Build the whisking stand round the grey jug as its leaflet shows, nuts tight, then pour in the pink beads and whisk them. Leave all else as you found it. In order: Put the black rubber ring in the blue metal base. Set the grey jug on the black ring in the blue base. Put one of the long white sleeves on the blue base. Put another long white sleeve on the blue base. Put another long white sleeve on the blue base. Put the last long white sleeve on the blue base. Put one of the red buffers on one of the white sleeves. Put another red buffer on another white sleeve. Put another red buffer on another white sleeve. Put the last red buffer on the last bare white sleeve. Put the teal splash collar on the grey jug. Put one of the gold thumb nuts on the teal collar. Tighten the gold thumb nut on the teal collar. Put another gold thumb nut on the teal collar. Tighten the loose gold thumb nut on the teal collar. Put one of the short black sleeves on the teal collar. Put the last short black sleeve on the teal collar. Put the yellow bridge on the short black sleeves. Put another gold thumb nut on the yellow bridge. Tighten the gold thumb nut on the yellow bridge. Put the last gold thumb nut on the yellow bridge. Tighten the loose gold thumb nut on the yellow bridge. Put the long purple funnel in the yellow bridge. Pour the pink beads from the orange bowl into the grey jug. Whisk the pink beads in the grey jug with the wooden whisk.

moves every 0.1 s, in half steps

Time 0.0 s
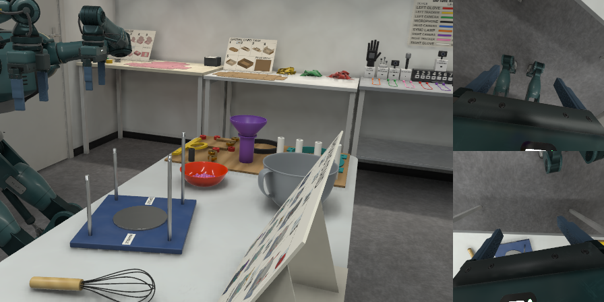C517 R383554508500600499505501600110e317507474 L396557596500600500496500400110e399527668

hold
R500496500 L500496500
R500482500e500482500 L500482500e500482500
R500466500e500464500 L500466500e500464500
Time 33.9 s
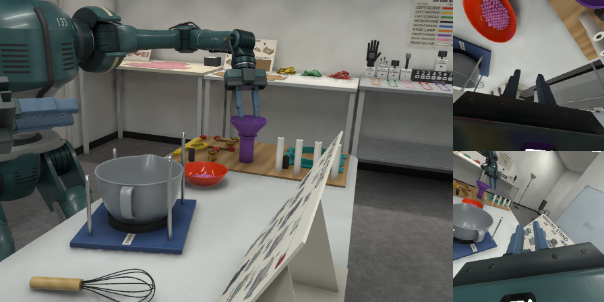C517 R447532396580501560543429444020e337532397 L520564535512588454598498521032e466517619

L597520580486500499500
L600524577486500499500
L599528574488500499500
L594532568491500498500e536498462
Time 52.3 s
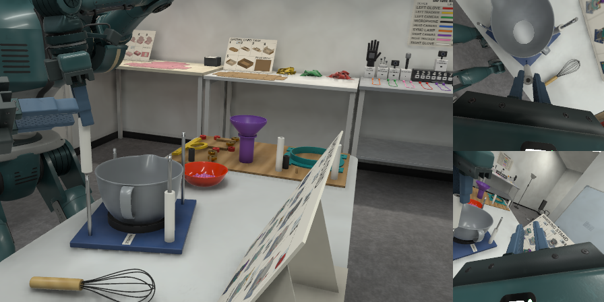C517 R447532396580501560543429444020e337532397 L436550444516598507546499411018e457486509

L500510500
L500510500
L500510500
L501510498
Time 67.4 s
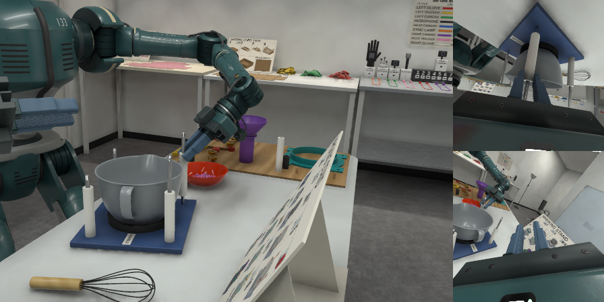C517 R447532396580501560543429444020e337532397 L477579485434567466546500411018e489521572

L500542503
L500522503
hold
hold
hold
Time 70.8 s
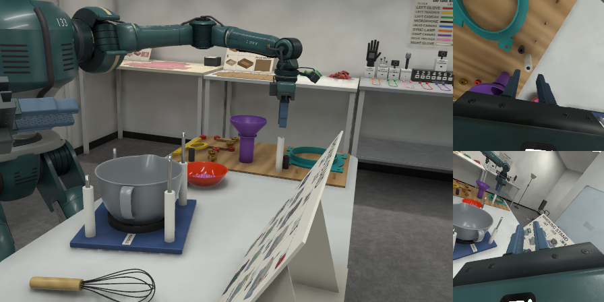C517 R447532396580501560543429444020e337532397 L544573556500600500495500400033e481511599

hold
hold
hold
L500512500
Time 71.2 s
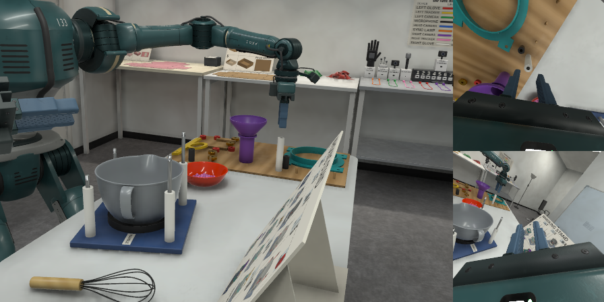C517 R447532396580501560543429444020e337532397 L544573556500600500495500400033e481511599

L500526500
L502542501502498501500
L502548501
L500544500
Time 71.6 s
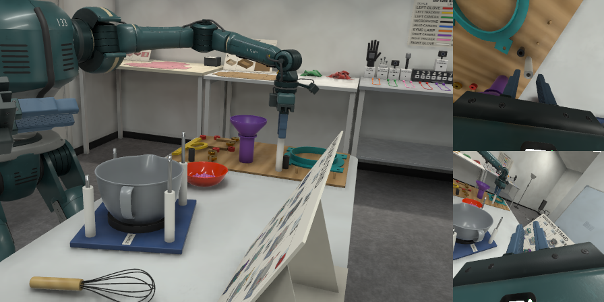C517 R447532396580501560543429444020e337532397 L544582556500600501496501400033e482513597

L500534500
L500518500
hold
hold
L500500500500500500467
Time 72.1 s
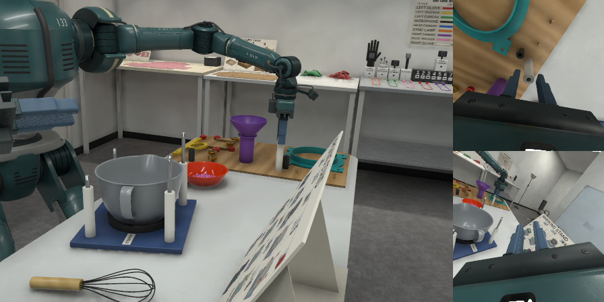C517 R447532396580501560543429444020e337532397 L544585556500600500496500400033e482515597

hold
hold
hold
hold
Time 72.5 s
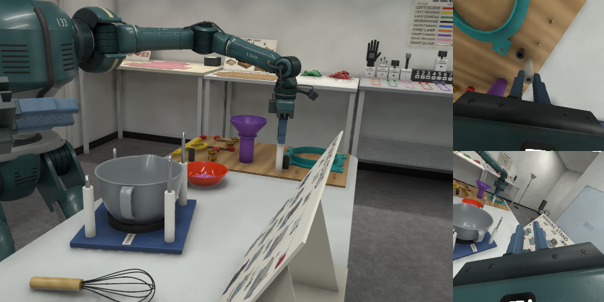C517 R447532396580501560543429444020e337532397 L544585556500600500496500400018e482515597

hold
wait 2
L500478500
L498454499
L495422496498504499500
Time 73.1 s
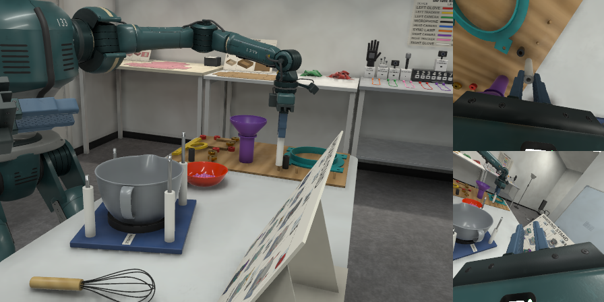C517 R447532396580501560543429444020e337532397 L544579556500600500496500400018e482514598

L486402492500510500500
L464394475500516500500e488468516
L437402458500522500500e486468519
L415418444502526501500
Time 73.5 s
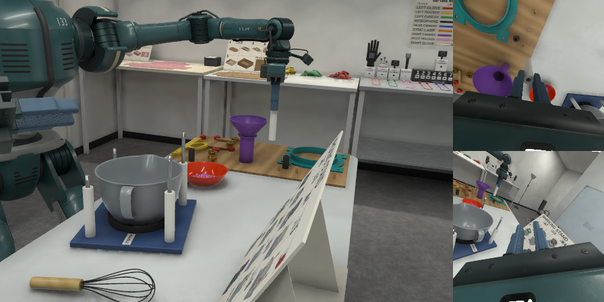C517 R447532396580501560543429444020e337532397 L534558550501600500483500401018e479508601

L401434436500528503500
L394450428499532502500
L389458425499534502500
L386466425502536501500
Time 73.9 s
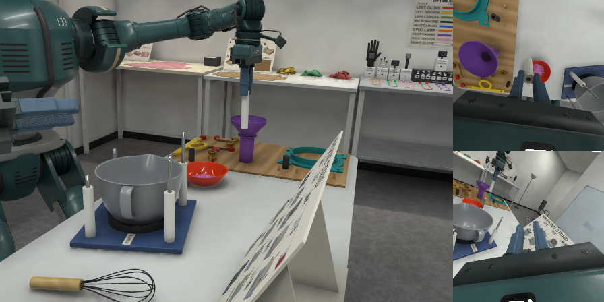C517 R447532396580501560543429444020e337532397 L512547535501600500461500408018e478505603

L386472422502536501500e509472474
L384480421499536502500
L383482423499536502500
L383486423499536502500
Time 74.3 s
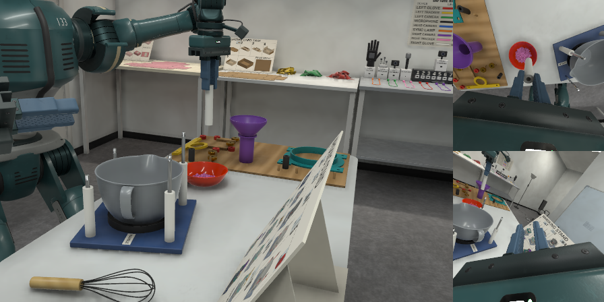C517 R447532396580501560543429444020e337532397 L487542520502600500438501422018e480500596

L384490421500536503500e518462429
L383494420500536503500e516458418
L383496420499534502500e513460405
L383502420499530502500e509464394
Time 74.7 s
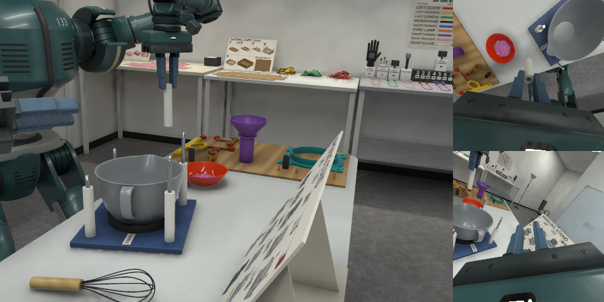C517 R447532396580501560543429444020e337532397 L463541504502600500420501439018e483491579

L384508421499528502500e502466387
L391516426499524504500e495474386
L402524434499520504500e489482394
L429532452499512502500
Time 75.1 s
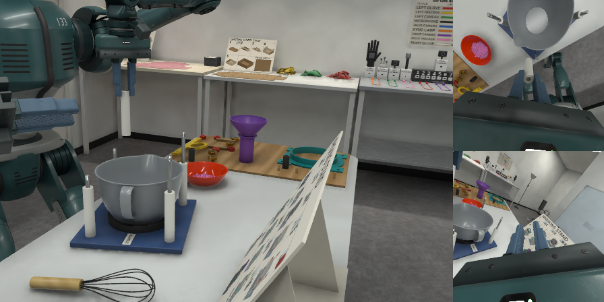C517 R447532396580501560543429444020e337532397 L441545490501600500412501453018e482485556

L457534471499506502500
L481522488
hold
L498502499
hold
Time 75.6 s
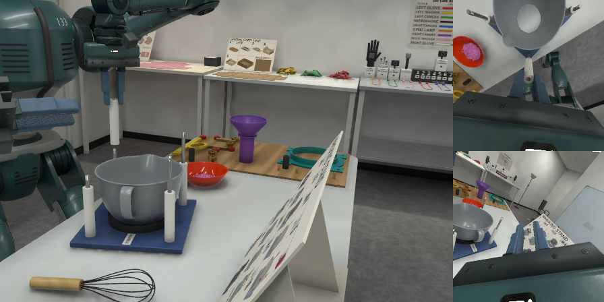C517 R447532396580501560543429444020e337532397 L438549487500600500411500454018e481486549

hold
hold
L500502500
L498506499503500500500
L500510497
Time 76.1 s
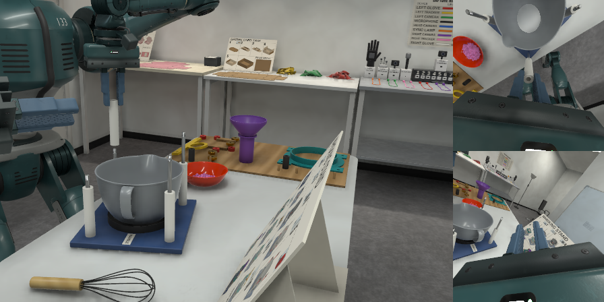C517 R447532396580501560543429444020e337532397 L437549487500600500411500454018e481486548

L500510497
L500510500
L500510500
L500510500
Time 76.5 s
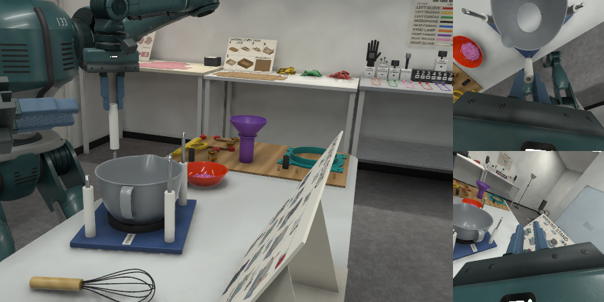C517 R447532396580501560543429444020e337532397 L437551487500600501411501454018e482487547

L500510500
L500508500
hold
hold
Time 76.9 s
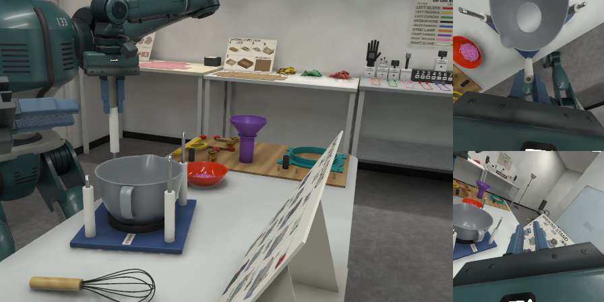C517 R447532396580501560543429444020e337532397 L437553487500600501411501454018e482488547

hold
L500512500
L500528500
L500548500
L500562500
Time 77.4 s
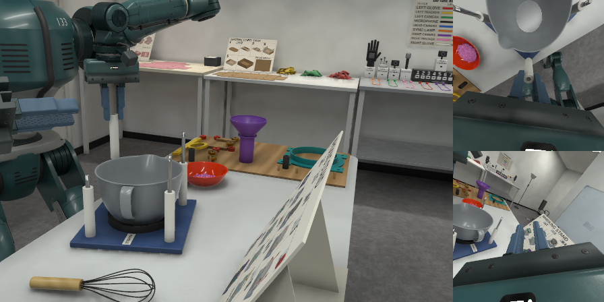C517 R447532396580501560543429444020e337532397 L437559487500600501411501454018e483491546

L500574500e508532486
L500580500e508534483
L500578500499500502500e506534485
L500570500
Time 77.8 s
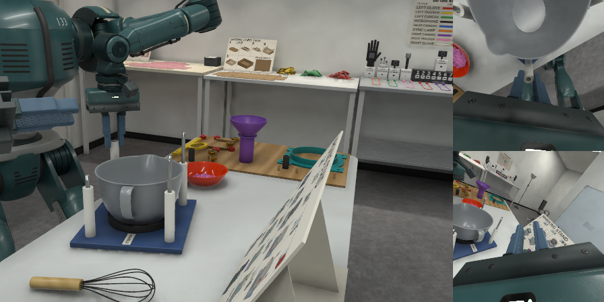C517 R447532396580501560543429444020e337532397 L437575487500600501411500454018e484498542

L500554500
L500536500
L500518500
hold
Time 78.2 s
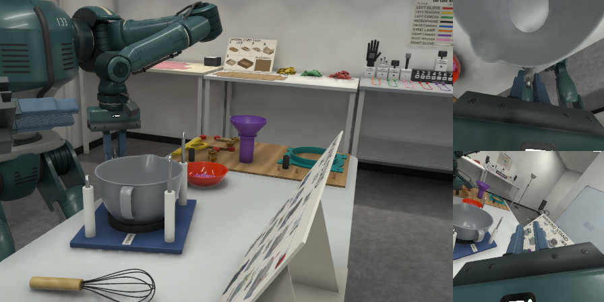C517 R447532396580501560543429444020e337532397 L437583487499600500411500454018e485503540

L500500500
hold
L500500500500500500515
L500500500500500500513
hold
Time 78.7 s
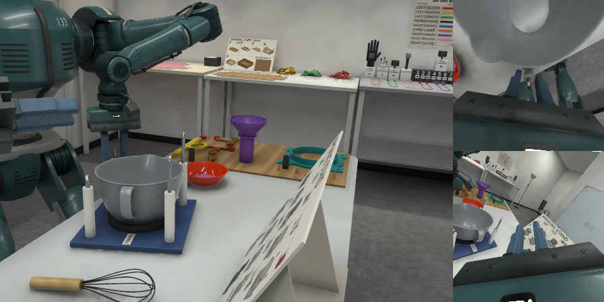C517 R447532396580501560543429444020e337532397 L437583487500600500411500454031e485503540

hold
hold
hold
L500480500500498500506
L503458502
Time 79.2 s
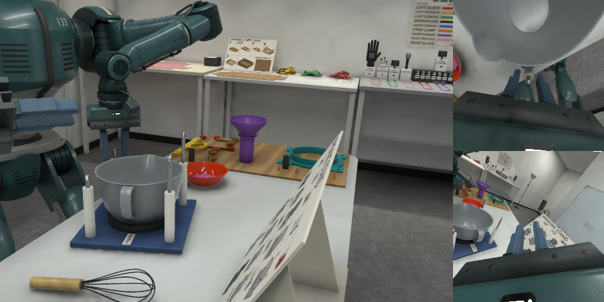C517 R447532396580501560543429444020e337532397 L438581487500600500411500454037e485502541

L514436511498494499500
L531424525497488498500
L555426551494482495500
L572440574494480495500e504476632
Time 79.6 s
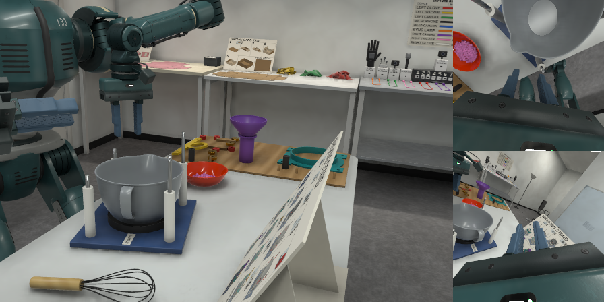C517 R447532396580500560543429444020e337532397 L446566494502600497416500445037e486495554

L580460590492476494500
L583476596492474494500
L581488602493472492500
L577498607494470491500
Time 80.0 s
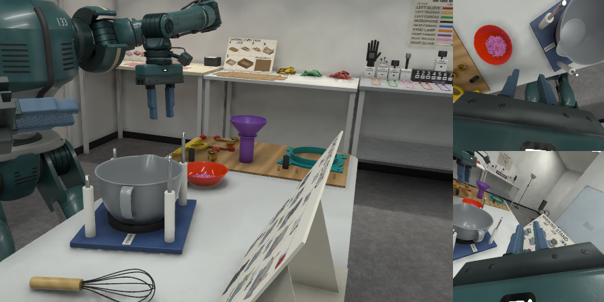C517 R447532396580501560543429444020e337532397 L464561515508599491428499430037e483498587

L574506612493470490500
L570510614493470490500
L566514616494468488500
L560518620496466489500
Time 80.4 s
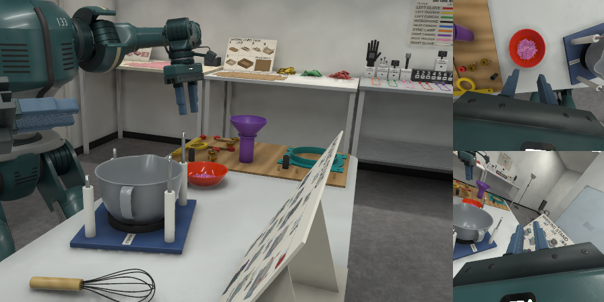C517 R447532396580501560543429444020e337532397 L479563539517598488446499416037e468514618

L555524621496468489500e384588586
L554528622497468488500
L551532623497468488500
L546536626500468487500e380560538
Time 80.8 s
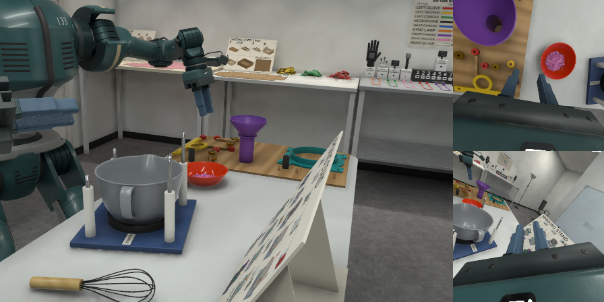C517 R447532396580501560543429444020e337532397 L490568564527596490467499406037e442531634

L541542625500470487500e384552526
L538548623500472487500e392542514
L536556619500474490500e408530506
L534566612500476490500e426506505
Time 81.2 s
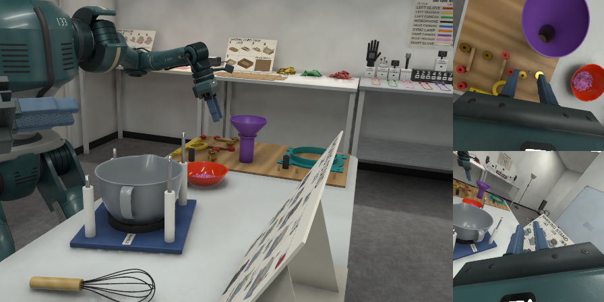C517 R447532396580501560543429444020e337532397 L498579589536593494486499401037e420541637

L534576595502480491500e454474511
L533580577502484491500e480464510
L528568546501490496500e504478505
L520550520e513498500
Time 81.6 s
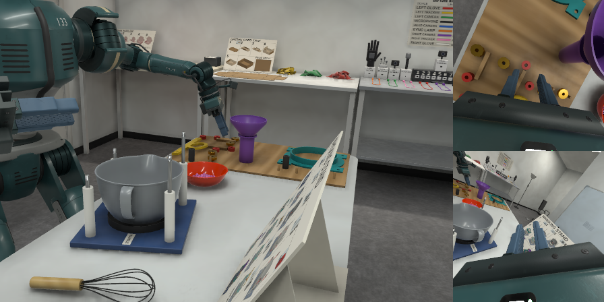C517 R447532396580501560543429444020e337532397 L504594602540592498495500400037e415536639

L512528507501498498500
hold
hold
hold
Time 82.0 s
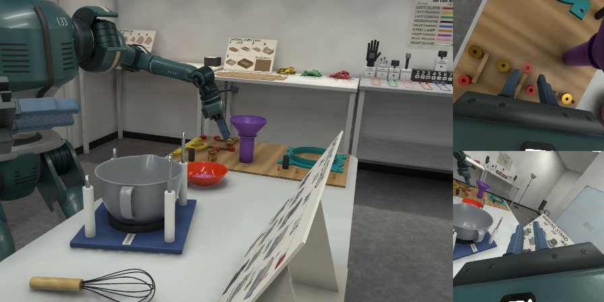C517 R447532396580501560543429444020e337532397 L505596603541591498496500400037e416537639

L506510502
L512522504
L518536503
L522542501
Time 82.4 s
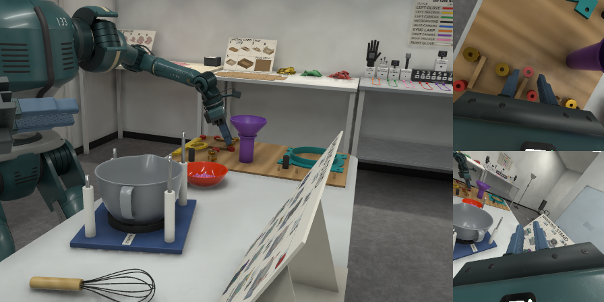C517 R447532396580501560543429444020e337532397 L508602603541591498496500400037e418537639

L519538502502502501500e532486501
L513526500e529482501
L506514499500500500500e514488501
hold
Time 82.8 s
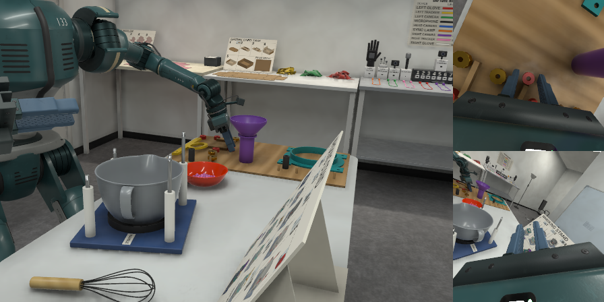C517 R447532396580501560543429444020e337532397 L510606603540591499495501400037e424534638

hold
hold
L500500500500500500463
hold
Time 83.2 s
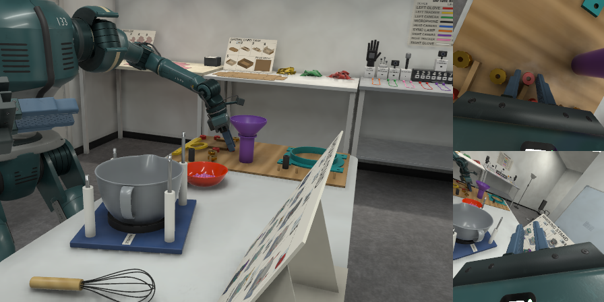C517 R447532396580501560543429444020e337532397 L510606603541591499495500400027e424534638

hold
hold
hold
hold
L500482500
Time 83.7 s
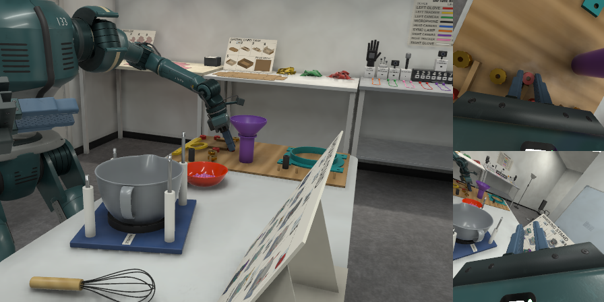C517 R447532396580501560543429444020e337532397 L510606603540591499495500400022e424534638

L500458500
L500426497e488492503
L499404494500502500500e485494504
L498386486500504500500e490494503
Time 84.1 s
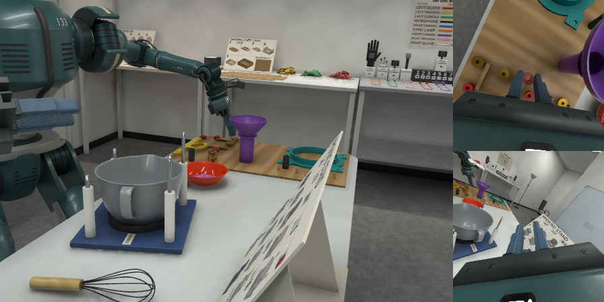C517 R447532396580501560543429444020e337532397 L510589602541591498495500400022e421533639

L497376478502504501500e506488502
L493376465502504501500e520488500
L491380451500506500500e531490498
L489390434e549488494
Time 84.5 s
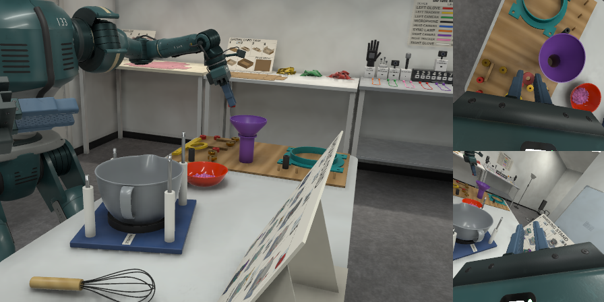C517 R447532396580501560543429444020e337532397 L508564594541591497491500400022e424530639

L487400420500504500500e570484487
L483412405502506501500e583480482
L480424396499506502500
L479438387499506502500
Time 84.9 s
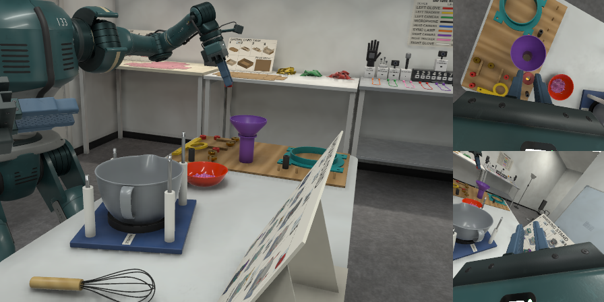C517 R447532396580501560543429444020e337532397 L504546574540591495488500401022e440526635

L478450382500506500500
L478462376500506500500
L477470373500506500500
L477478373500506500500
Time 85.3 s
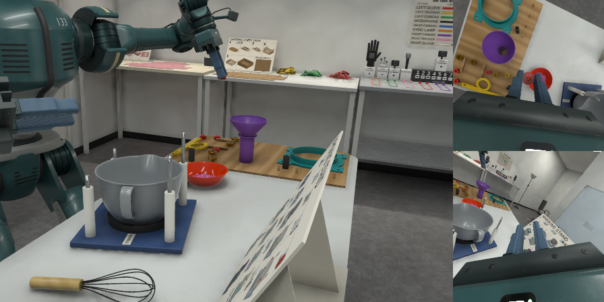C517 R447532396580501560543429444020e337532397 L499538547540591494484501401022e462516623

L476486372497506500500
L477492370497506500500e578452399
L477498370500508500500e569452387
L477502370500508500500e558458381
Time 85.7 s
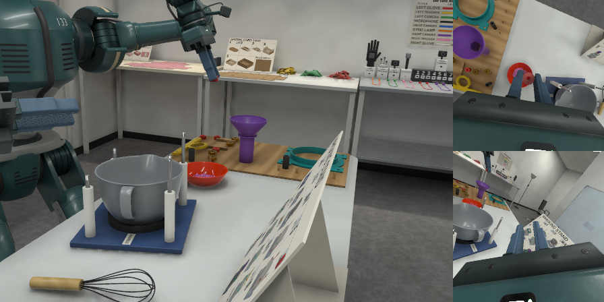C517 R447532396580501560543429444020e337532397 L493537520540591492479501402022e479506601

L477508370e548466376
L477512370498506499500
L477514370498506499500
L477516370498506499500
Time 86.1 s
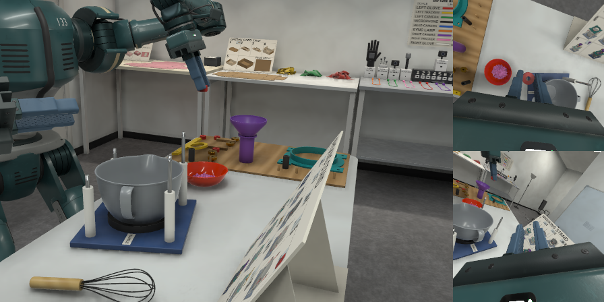C517 R447532396580501560543429444020e337532397 L487539493539591491476501403022e487500573

L478520372497506500500
L477524373497506500500
L479528374498506499500
L479532374498506499500
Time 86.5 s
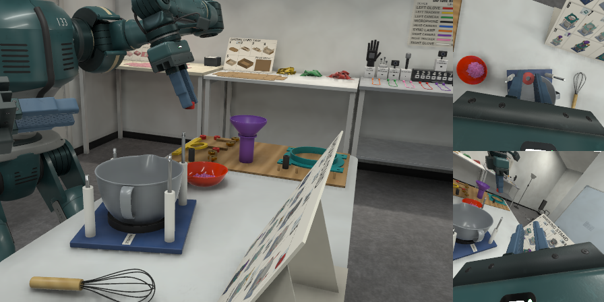C517 R447532396580501560543429444020e337532397 L481545466539591489472501404022e486500547

L479536377
L482540387498504499500
L486544402498504499500
L490542433
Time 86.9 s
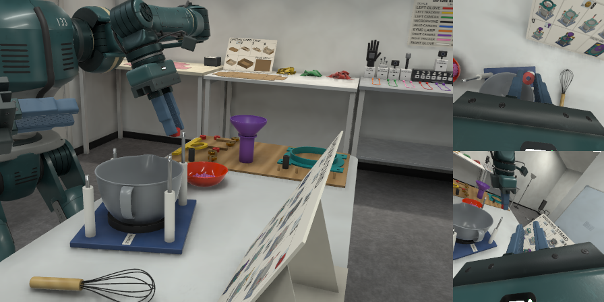C517 R447532396580501560543429444020e337532397 L477553444539591488470501405022e478504525

L496536462
L502522484
L504508495
hold
hold
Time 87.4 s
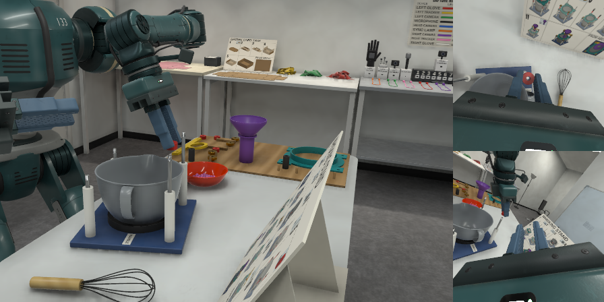C517 R447532396580501560543429444020e337532397 L476557441539591487470500405022e476507521

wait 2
L500502500
L497504500
L496508499
L496508499
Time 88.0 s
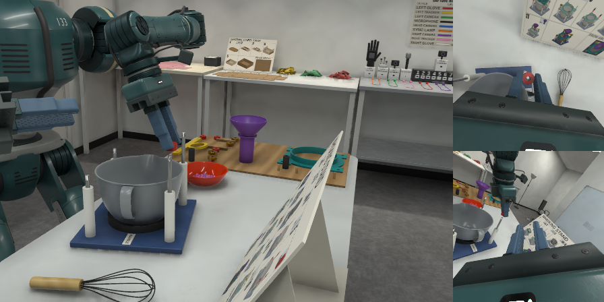C517 R447532396580501560543429444020e337532397 L476558441539591487470500405022e476507520

L498510499
L500510500
L500510500
L500510500
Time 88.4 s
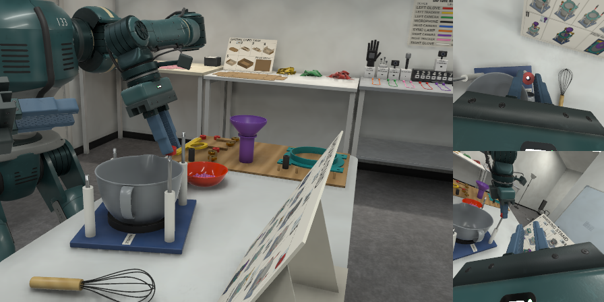C517 R447532396580501560543429444020e337532397 L476560440539591488470500405022e476508520

L500510500
L500510500
L500508500
hold
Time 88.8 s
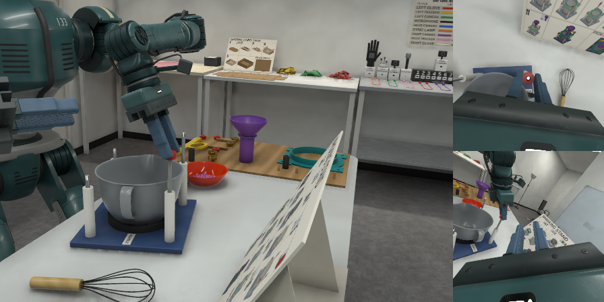C517 R447532396580501560543429444020e337532397 L476562440539591488470500405022e476509520

hold
hold
L500516500
L500534500
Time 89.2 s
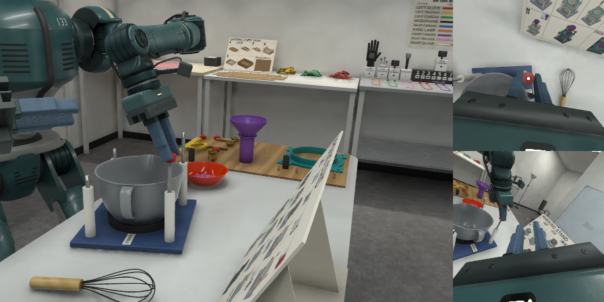C517 R447532396580501560543429444020e337532397 L476565440539591487470500405022e476510520

L498556499
L498568499498500499500
L500560500
L500546500
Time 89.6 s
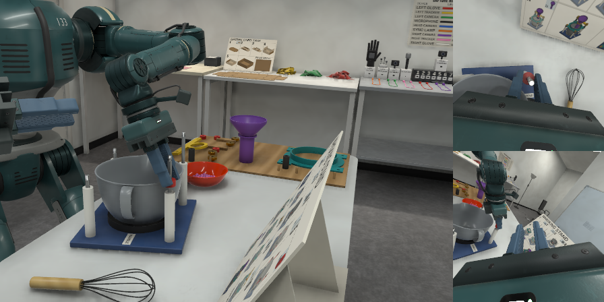C517 R447532396580501560543429444020e337532397 L476577440540591487470499405022e476516520

L500524500
hold
hold
L500500500500500500515
L500500500500500500513
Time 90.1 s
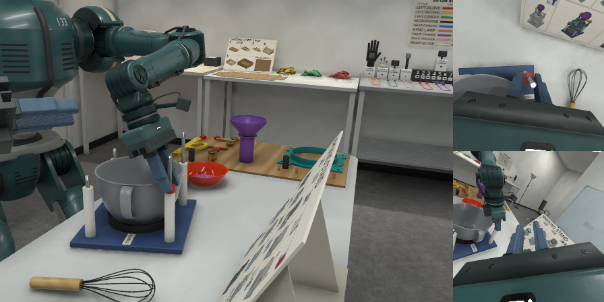C517 R447532396580501560543429444020e337532397 L476579440539591487470499405022e476518519

hold
hold
hold
hold
L500478500
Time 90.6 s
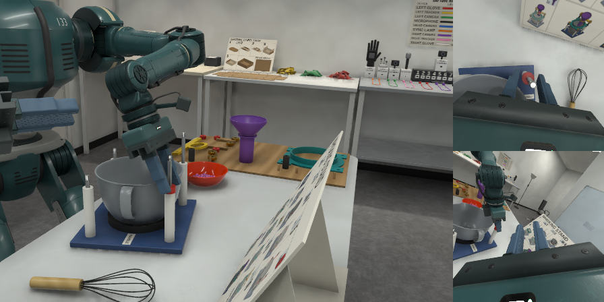C517 R447532396580501560543429444020e337532397 L476579440539591487470499405035e476518519

L502452501500496503505
L502422504500490503500
L504400511502484504500
L509384524502478507497
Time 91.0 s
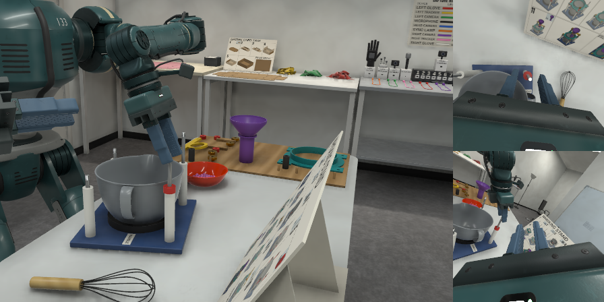C517 R447532396580501560543429444020e337532397 L476561442538592491478499402040e476510520

L515378541501474508500
L522386561501472508500
L527398580501470508500
L532420601500468510500e522440581
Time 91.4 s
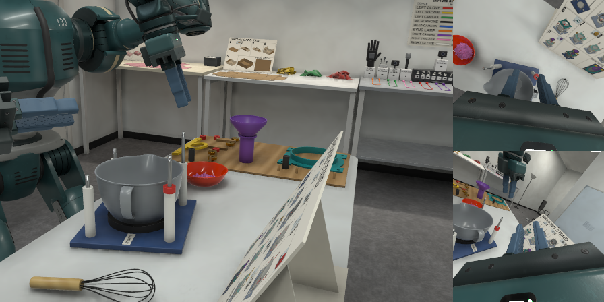C517 R447532396580500560543429444020e337532397 L481538456533594498499499400037e479499528

L534442615502466511500e519434599
L533464627502464511500e518450613
L531482633499464512500e516468619
L530500634499462512500e515492624
